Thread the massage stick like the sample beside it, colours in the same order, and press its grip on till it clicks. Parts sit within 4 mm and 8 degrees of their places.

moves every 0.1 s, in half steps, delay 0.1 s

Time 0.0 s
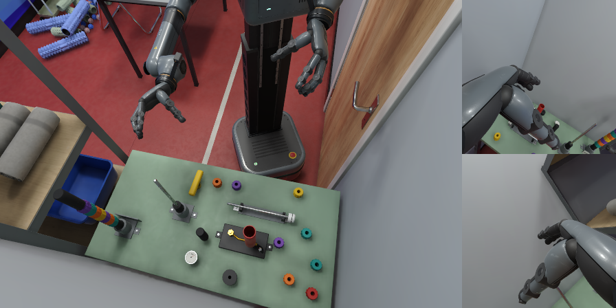C563 R439656354539516409413473458096t517487622i529606624m506607625r482607621e448651494 L525632373424550459454503589096t517513622i529394624m506393625r482393621e590536425

hold
B498500505
B492500519
Le490496507 B484499538
R504498504 L502498506e481492513 B477499554
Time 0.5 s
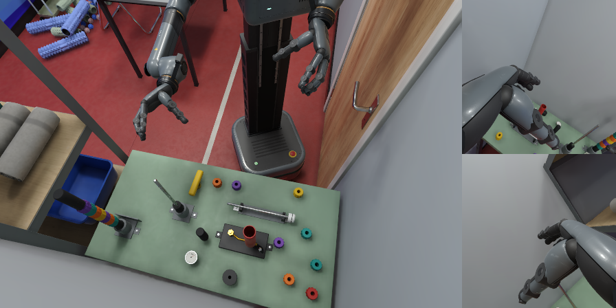C563 R442656352542516411415473455096t517487622i529606623m506607625r482607621e447650494 L527633374425551457451502587096t517513622i529394624m506393625r482393621e590536428

L503496510e479492511 B473499561
R502496506 Le484494507 B472498562
B474499559
B480499547
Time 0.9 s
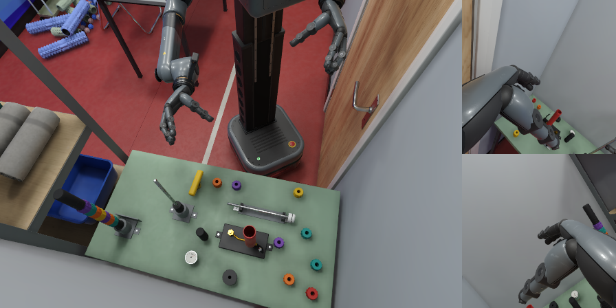C563 R463655350558515420425473440096t517487622i529606623m506607625r482607621e441651489 L542632388434550444436503577096t517513622i529394624m506393625r482393621e589534452

R498502494 Le508502497 B486499531
R498502494 Le514506495 B494500514
R498502496 L500502494e531512492
R500502498
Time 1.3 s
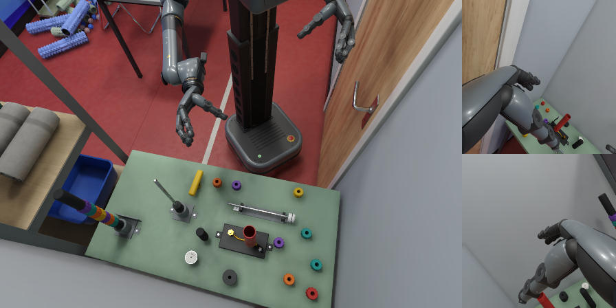C563 R471655350564515425430473434096t517487622i529606623m506607625r482607621e438651486 L547632394439550438430503571096t517513622i529394624m506393625r482393621e591534464

hold
hold
hold
hold
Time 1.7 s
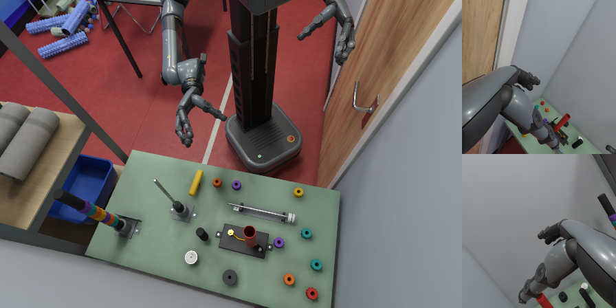C563 R470656350564516425429473434096t517487622i529606623m506607625r482607621e438651487 L547633393439550439430503572096t517513622i529394623m506393625r482393621e594536463

hold
hold
hold
Rr500499500
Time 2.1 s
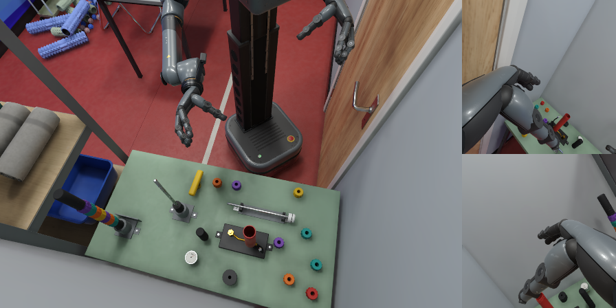C563 R470656350564516425429473434096t517487622i529606623m506607625r482607621e438651487 L547633393439550439430503572096t517513622i529394623m506393625r482393621e593536463

Rr502482501
Rr504452490
Rr505438462
Rr503456451
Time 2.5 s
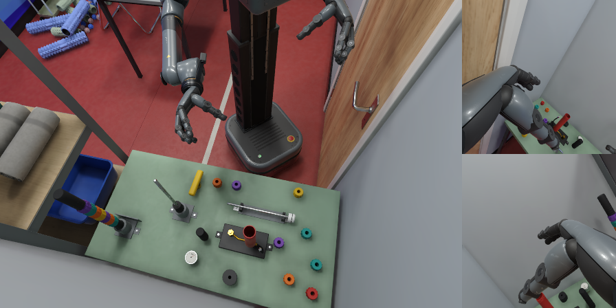C563 R470655350564515425429473434096t517487622i529606623m506607625r485571617e438651487 L547632393439550439430503572096t517513622i529394623m506393625r482393621e594536463

Rr501482462
Rr500497480
Rr500500492
Rr500500495
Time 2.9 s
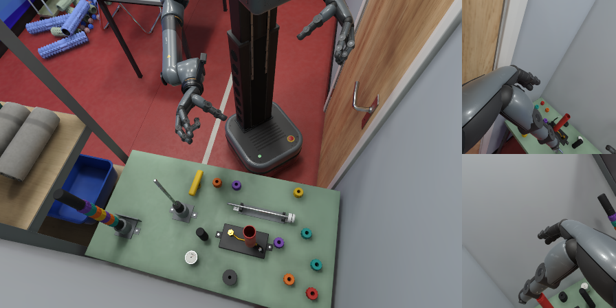C563 R470656350564516425429473434096t517487622i529606623m506607625r487540570e438651487 L547633393439550439430503572096t517513622i529394623m506393625r482393621e594536463

R500498500500500498500
R500496500500500494500r500500499
R502492498501500486500
R504490494503498478500
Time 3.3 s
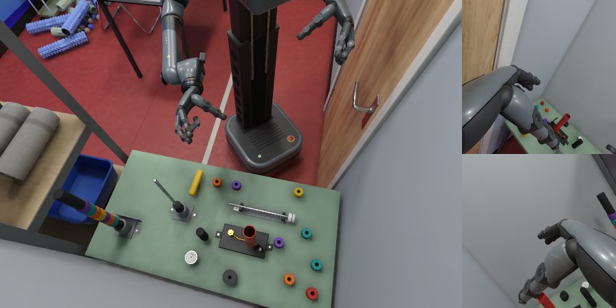C563 R470655350565513425428476434096t517487622i529606623m506607625r487540567e438651487 L547633393439550439430503572096t517513622i529394623m506393625r482393621e594536463

R506486492504496468500
R506482492505496460500
R505480490505496454500
R505476488507496446500
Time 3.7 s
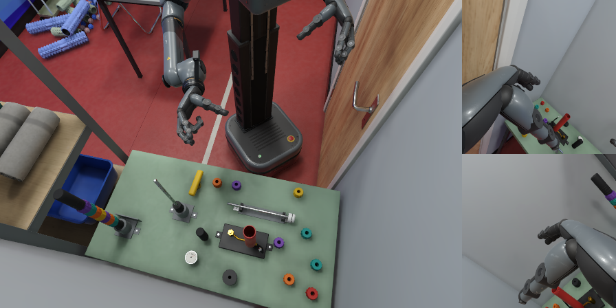C563 R472651348568499427427498432096t517487622i529606623m506607625r487540567e437652485 L547633393439550439430503572096t517513622i529394624m506393625r482393621e594536463

R505474486510494441500
R503474486510492435500 L500500500
R501476484513490427500e487504477
R501476480513490421500e494510476 L500500500
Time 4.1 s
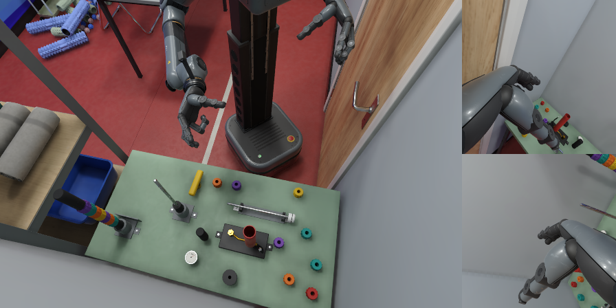C563 R472644345565472429439536429096t517487622i529606623m506607625r487540567e437654482 L547633393439550439430503572096t517513622i529394623m506393625r482393621e593536463

R499480480515490419500e500514476
R499482478518488413500e500512476
R499486478520486409500e498512476
R500490476522484407500e498512474
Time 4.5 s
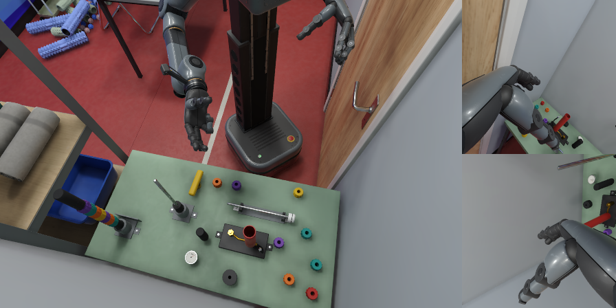C563 R472639340540443428489575434096t517487622i529606623m506607625r487540567e436657475 L547633393439550439430503572096t517513622i529394624m506393625r482393621e594536463

R500496474524482405500
R502500472526482401500
R506506470528482402500
R510510473530480402500e494506472
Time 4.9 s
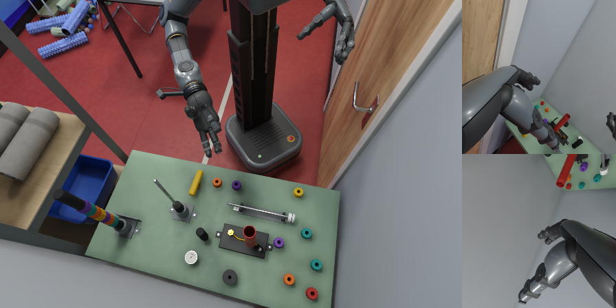C563 R471638334510440421547573450096t517487622i529606623m506607625r487540567e436659470 L547632393439550439430503572096t517513622i529394623m506393625r482393621e594536463

R514512473532478402500 L500500500
R520514473532476404500
R524516475534476406500
R529516478534476408500e498504472
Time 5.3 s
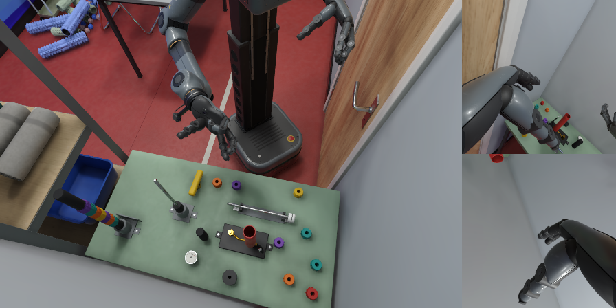C563 R474642328488462408593528477096t517487622i529606623m506607625r487540567e436661464 L547633393439550439430503572096t517513622i529394624m506393625r482393621e594536463

R533514478534474410500
R535514480536474414500
R535514484535476418500
R537512486533476422500e502504476
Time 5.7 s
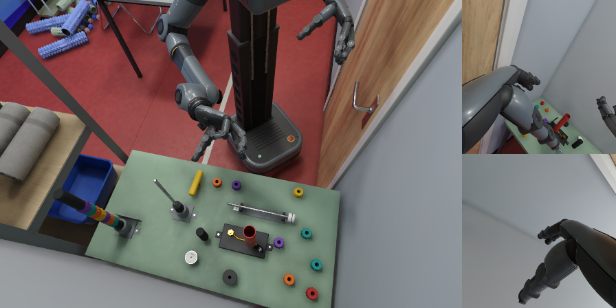C563 R481646323493496400594466495096t517487622i529606623m506607625r487540567e435663457 L547633393439550439430503572096t517513622i529394623m506393625r482393621e593536463

R537508488531476426500e498500476
R535506490530478432500e498502476
R533506492530480438500e499504480
R532504494528480444500e501502480
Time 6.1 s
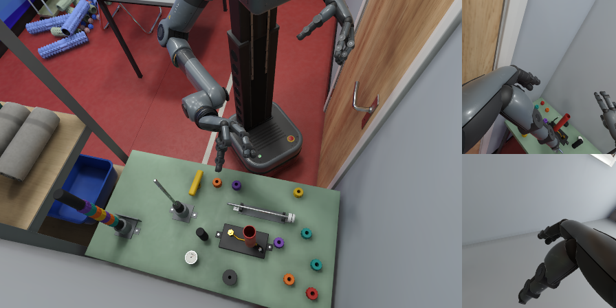C563 R490649321515519403563423495096t517487622i529606623m506607625r487540567e436663452 L547633393439550439430503572096t517513622i529394623m506393625r482393621e593536463

R528502496523482449500e501500482
R524502496521486455500e501500484
R522500495519488461500
R518500497516488469500
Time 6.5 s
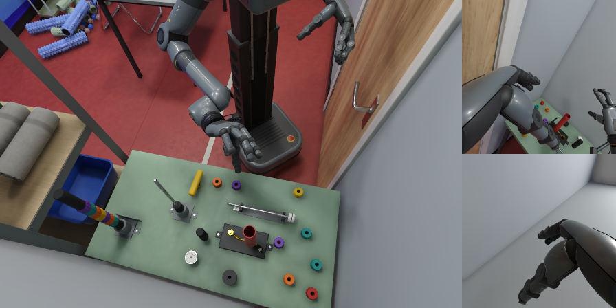C563 R497650320538526411528405484096t517487622i529606623m506607625r487540567e436664447 L547633393439550439430503572096t517513622i529394623m506393625r482393621e593536463

R514500499514490475500
R510500499511494481500e498500494
R506500500507496488500e496498496
hold
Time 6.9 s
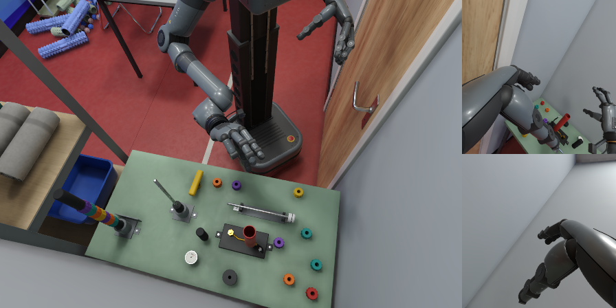C563 R500650319547527416515404478096t517487622i529606623m506607625r487540567e436664445 L547633393439550439430503572096t517513622i529394623m506393625r482393621e593536463

hold
R500500500500500500500
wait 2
R500502500 L500502500
R500508500e500508500 L500508500e500508500
R500516500e502518500 L500516500e500516502
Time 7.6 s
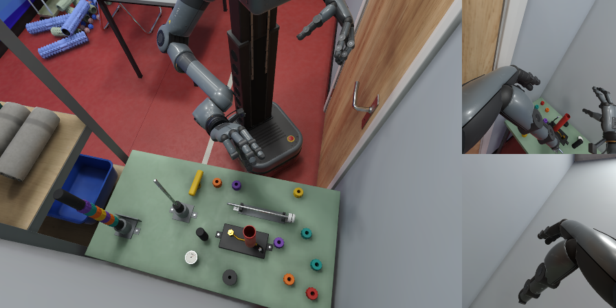C563 R500650319547527416515404478096t517487622i529606623m506607625r487540567e436664445 L547633393439550439430503572096t517513622i529394623m506393625r482393621e593536463

R500524500e502528500 L500524500e500526502
R500532500e500534500 L500532500e500534502
R500542500e500540500 L500542500e500540498
R500550500e498540500 L500548500e501546492
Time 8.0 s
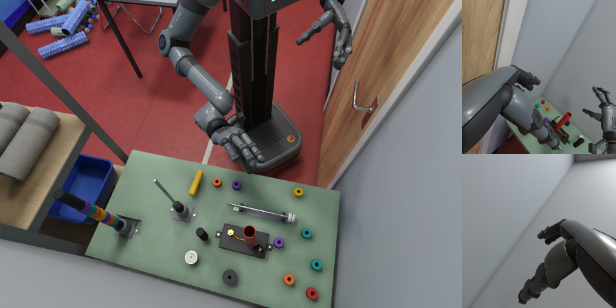C563 R500656319547527416515404478096t517487622i529606623m506607625r487540567e436669445 L547638393439550439430503572096t517513622i529394624m506393625r482393621e593541463

R500552500e496538498 L500552500e499548486
R500546500e498538500 L500546500e499544492
R500540500e500538500 L500540500e500540498
R500536502e500540500 L500536502e502538504
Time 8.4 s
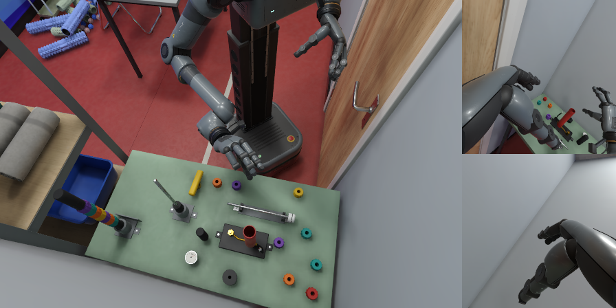C563 R500668319547527416515404477096t517487622i529606623m506607625r487540567e435680445 L547650393439550439430503572096t517513622i529394624m506393625r482393621e593554460

R502538502e500542500 L500538502e500538504
R500540500e500542500 L500540500e500540502
R500542500e500542500 L500544500e500542498
R500540500e500542500 L500542500e500542500
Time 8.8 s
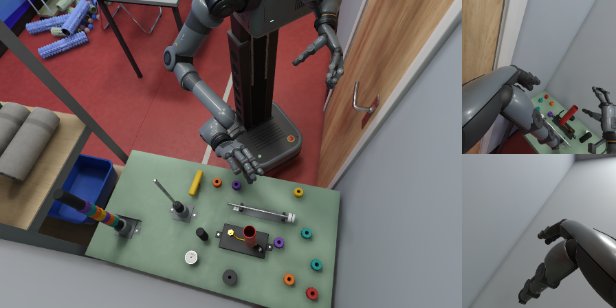C563 R500675320547527416515404478096t517487622i529606623m506607625r487540567e435687445 L547658393439550439430503572096t517513622i529394623m506393625r482393621e593560461

R500542500e500542500 L500542500e500540500
R500540500e500542500 L500538500e502540502
R500540500e500542500 L502540500e502540502
R500542500e500542500 L502542500e500542500
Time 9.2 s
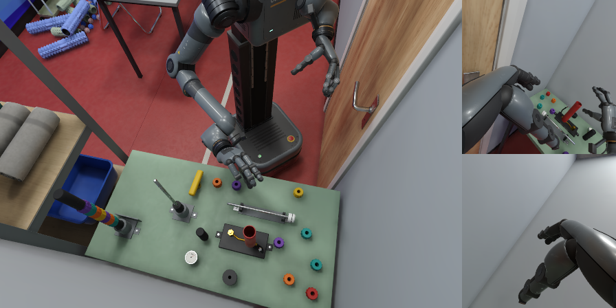C563 R500684319547527416515404477096t517487622i529606623m506607625r487540567e435696445 L547667393439550439430503572096t517513622i529394623m506393625r482393621e593569461

R500540500e500542500 L500540502e500540502
R502540500e500540500 L500540500e500540502
R500540500e500542500 L500540500e500540500
R500540500e500542500 L500540500e500540500
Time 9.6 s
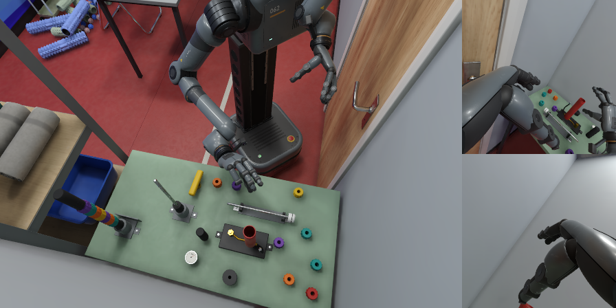C563 R500694319547527416515404477096t517487622i529606623m506607625r487540567e435705445 L547676393439550439430503572096t517513622i529394623m506393625r482393621e593578461

R500538500e500542500 L500538500e500540502
R500540500e500542500 L500540500e500540502
R500542502e500542500 L500542502e500542498
R500542502e500540500 L500542502e500542498
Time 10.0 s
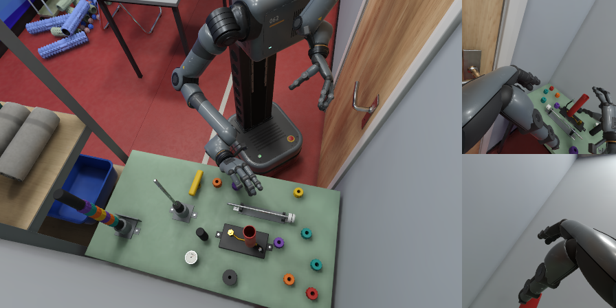C563 R500702319547527416515404478096t517487622i529606623m506607625r487540567e435714445 L547685393439550439430503572096t517513622i529394623m506393625r482393621e593587461

R500540500e500540500 L500540500e500540500
R500538500e500542500 L500538500e500540502
R500532500e504544500 L500532500e501536510
R500524500e506540502 L500524500e501528516
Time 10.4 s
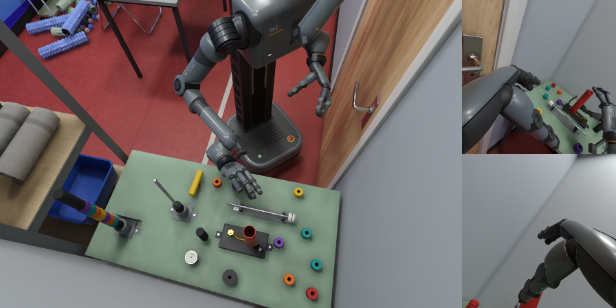C563 R500712319547527416515404477096t517487622i529606623m506607625r487540567e436726445 L547695393439550439430503572096t517513622i529394624m506393625r482393621e594598462

R500514500e502526500 L500516500e499518510
R500506500
hold
hold
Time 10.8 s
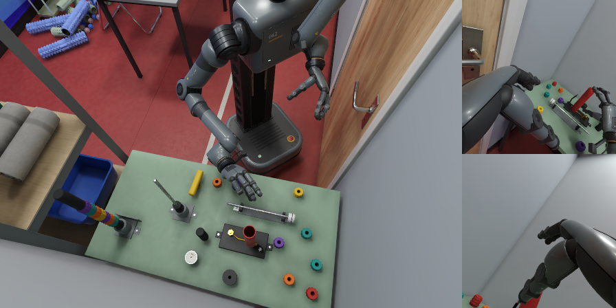C563 R500715319547527416515404477096t517487622i529606623m506607625r487540567e436729445 L547697393439550439430503572096t517513622i529394624m506393625r482393621e593601463

hold
hold
R504496496504496500500t500505502i499495501m500494500
R506490492510490501500t500511502i499489501m500489500
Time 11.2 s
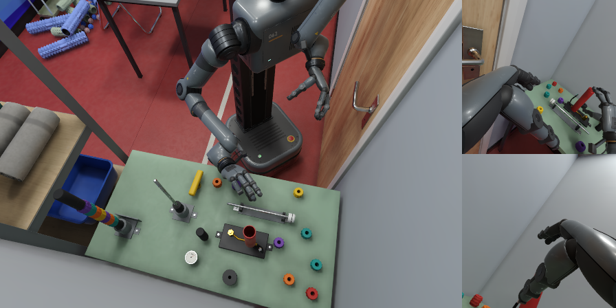C563 R500715319548528417515404477096t517488622i529605624m506606625r487540567e436729444 L547697393439550439430503572096t517513622i529394623m506393625r482393621e593601463

R509484485518482501500t500511502i499489501m500488500
R513482479522478503500t500510500i499488500m500488500
R518478475526478506500t500510500i499490500m500489500
R518476473528478506500t500508500i500496500m500495500 L502500500
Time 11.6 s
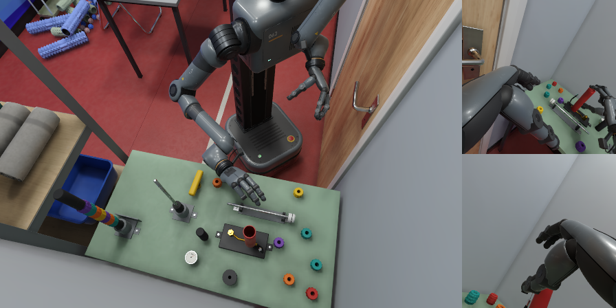C563 R503712316557539428521408467074t517501624i528591625m506592625r487540567e431724438 L547697393439550439430503572096t517513622i529394623m506393625r482393621e593601463

R520474471530478508500i500497500m500496500
R522474471530480508500t500504500i500498500
R524476469529484510500t500516499i499491500m500491499r500500498
R526480470529488512500t500501500i500499500m500498500r500500501
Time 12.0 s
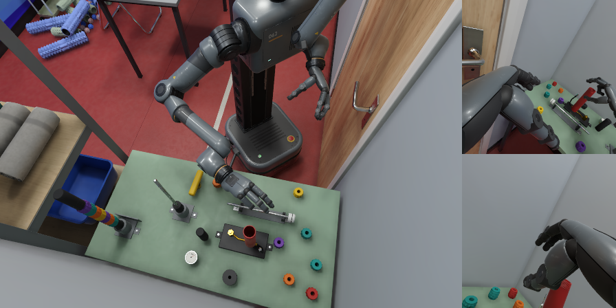C563 R508707310564557449532419451061t517508624i527586625m506586625r487540566e422708423 L547697393439550439430503572096t517513622i529394623m506393625r482393621e594601463

R534482472529492512500i500502500m500501500r500500501
R538486474527494512500r500500501
R540494476525498512500
R539502482525502512500m500501500
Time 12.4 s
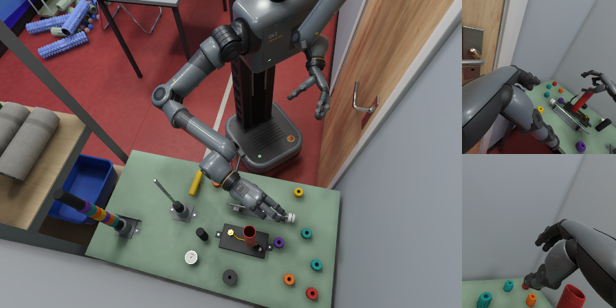C563 R516704305561572467542435437060t517509624i527586625m506585624r487540567e424700410 L547697393439550439430503572096t517513622i529394624m506393625r482393621e594601463

R535508488521504509500
R531512492517506509500
R526520496518510507500 L498500502
R524526498520512507500
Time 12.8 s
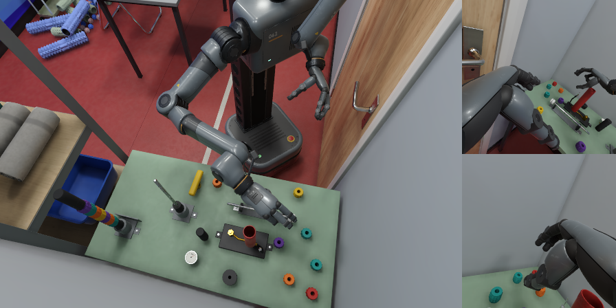C563 R523708303554581478543451425061t517508624i527586625m506586624r487540567e432700400 L547697393439550439430503572096t517513622i529394624m506393625r482393621e593601463

R524534500522516507500 L500500500
R522540501522522507500
R522542503522526505500 L502500500
R520540503520528503500
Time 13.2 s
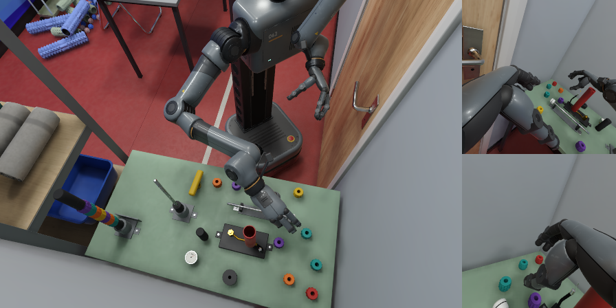C563 R528716303547587484532466412061t517508624i527586625m506586624r487540567e438705397 L547697393439550439430503572096t517513622i529394623m506393625r482393621e594601463

R518540503520530503500
R516538503518532501500
R514536501516532499500
R514534501516532497500
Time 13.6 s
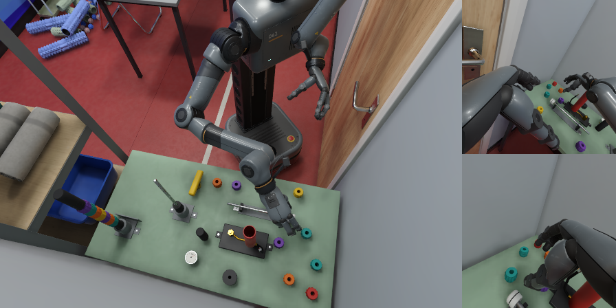C563 R531724303543589486513478403061t517508624i527586625m506586624r487540567e444710396 L547697393439550439430503572096t517513622i529394623m506393625r482393621e594601463

R514532499516532497500
R512530499514534495500
R514528497512534495500
R512528497510534495500
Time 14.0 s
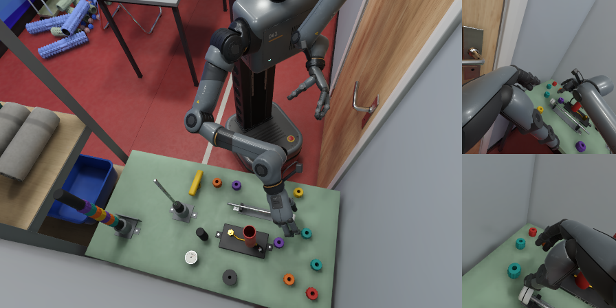C563 R534732303542589485484491402061t517508624i527586625m506586624r487540567e454718395 L547697393439550439430503572096t517513622i529394624m506393625r482393621e594601463

R512524497508530493500
R510522497508528493500e528510496
R508514499506522494500
R504510498504516496500
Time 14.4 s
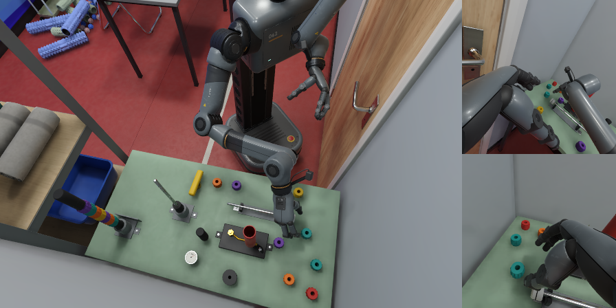C563 R536736302543588482465498406061t517508624i527586625m506586624r487540567e460720394 L547697393439550439430503572096t517513622i529394623m506393625r482393621e594601463

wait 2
R500498500500500500500
hold
R502502500
R510518495
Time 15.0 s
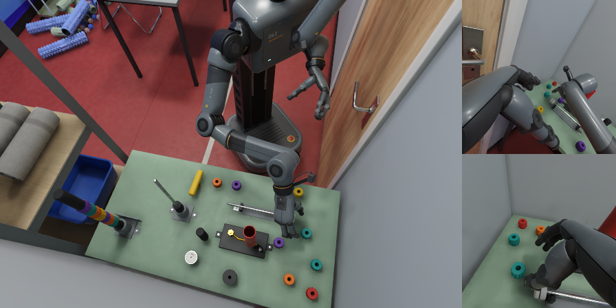C563 R536737302543588481460500408061t517508624i527586625m506586624r487540567e462721394 L547697393439550439430503572096t517513622i529394623m506393625r482393621e594601463

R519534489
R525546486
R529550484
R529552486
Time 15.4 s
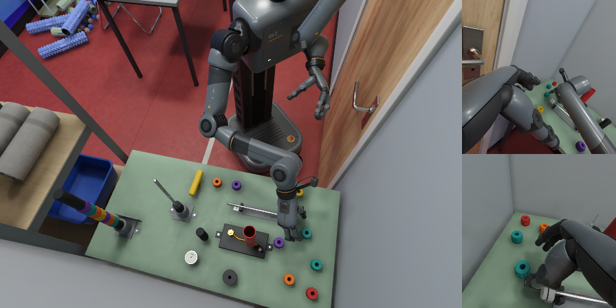C563 R540743300543588481461500408061t517508624i527586625m506586624r487540567e465722394 L547697393439550439430503572096t517513622i529394623m506393625r482393621e594601463

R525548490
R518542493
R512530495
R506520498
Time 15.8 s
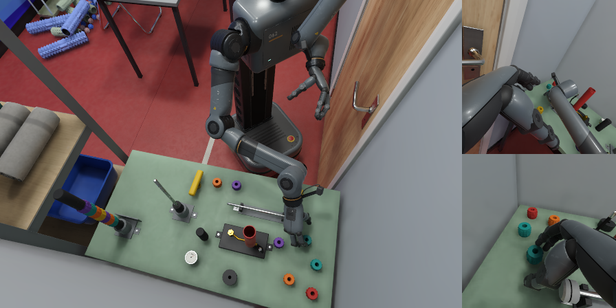C563 R545753297543588481460499408061t517508624i527586625m506586624r487540567e472724394 L547697393439550439430503572096t517513622i529394624m506393625r482393621e594601463

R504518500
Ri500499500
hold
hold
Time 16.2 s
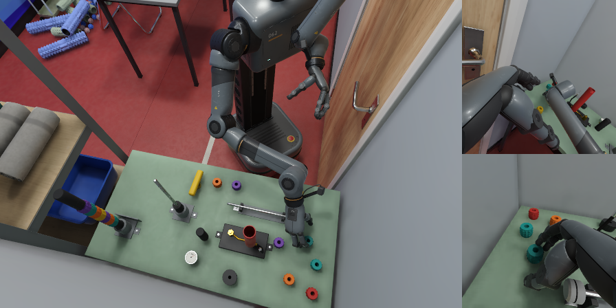C563 R547754296544587479460498408062t517508624i527587624m506586624r487540567e473724394 L547697394439550439430503572096t517513622i529394624m506393625r482393621e594601463

hold
R494504504500498502500
R488488507492496505500i500498501
R481460515484494507500e461496508
R477434521479494509500i500499500e453492507
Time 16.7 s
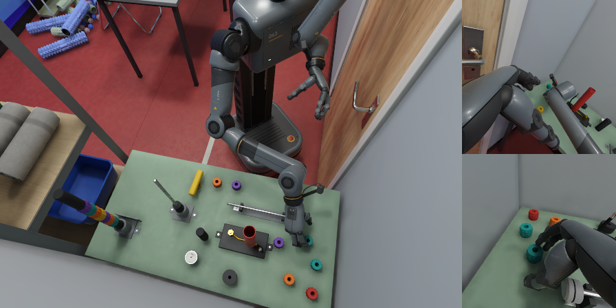C563 R545753297542588477462494408062t517508624i527586625m506586624r487540567e470725395 L547698393439550439430503572096t517513622i529394623m506393625r482393621e594601463

R477428521484496507500e462490504
R479436511492496503500i500501500
R484452493i500501500
R487470477504498498500
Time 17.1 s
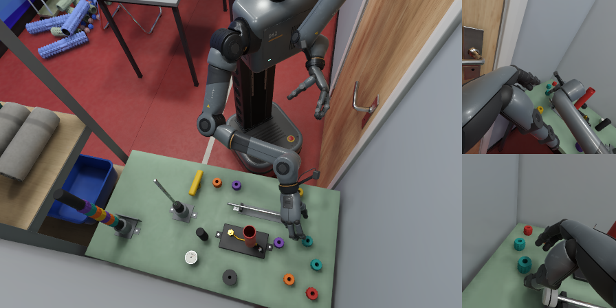C563 R540738300539586468466481408061t517508624i527585625m506586624r487540567e462723396 L547697393439550439430503572096t517513622i529394623m506393625r482393621e594601463

R492490465506498498500
R496510464508500497500
R504534472514500495500
R509544481518500493500
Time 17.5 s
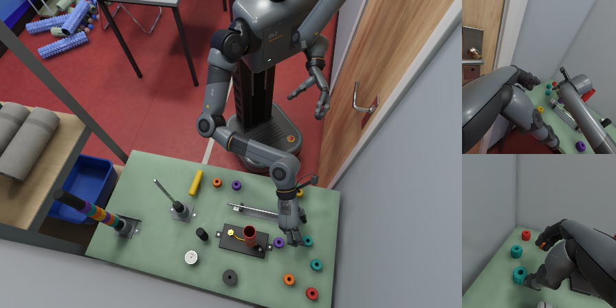C563 R539737293541587473466487407061t517508624i527586625m506586624r487540567e465720392 L547697393439550439430503572096t517513622i529394624m506393625r482393621e594601463

R513540489518502495500
R512526493514502495500
R508512497
R502504500
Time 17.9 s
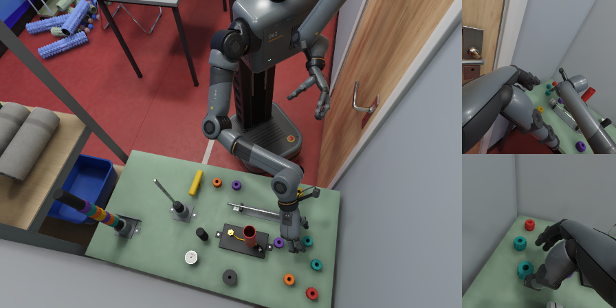C563 R541744291544588483466499406061t517508624i527586625m506586624r487540567e469719390 L547697393439550439430503572096t517513622i529394624m506393625r482393621e594601463

hold
hold
R504514498
R510530497 L500500500
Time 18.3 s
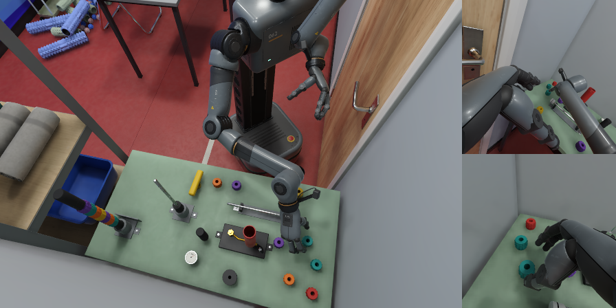C563 R541745291545588483465500406061t517508624i527586625m506586624r487540567e469720390 L547697393439550439430503572096t517513622i529394623m506393625r482393621e594601463

R518538495e514502499
R520540495
R518532495
R512522497
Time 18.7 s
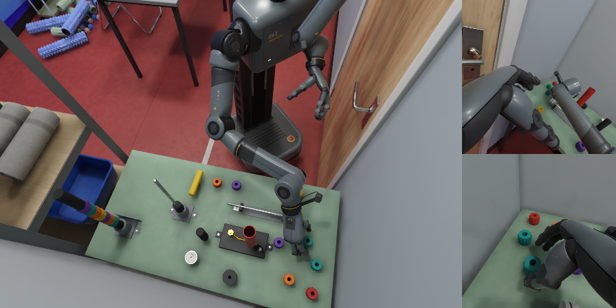C563 R545752290545588483466500406061t517508624i527586625m506586624r487540567e472720390 L547697393439550439430503572096t517513622i529394623m506393625r482393621e594601463

R504510498
R500504500
hold
hold
